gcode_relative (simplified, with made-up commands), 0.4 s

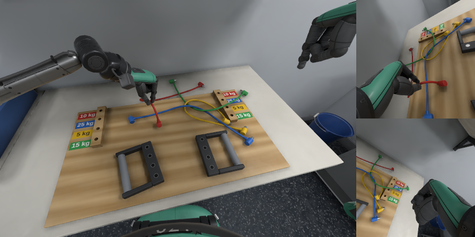R 411 -321 266, -1 0 -100, 100 0 -1, 0, tips 21 44 80, 18 48 125, 6 43 74, -10 40 66, -22 38 60. L 487 67 96, -1 -1 -100, -64 77 0, 0, tips 16 -38 126, 17 -54 126, 6 -45 63, -10 -43 56, -22 -42 51. Base. Camera 135 -5 437, 61 -5 -79, -7 -100 1

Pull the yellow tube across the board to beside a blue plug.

T2 G91 G1 X10.2 Y32.5 Z-49.3 A-0.3 B-0.2 C-8.9 S0.6
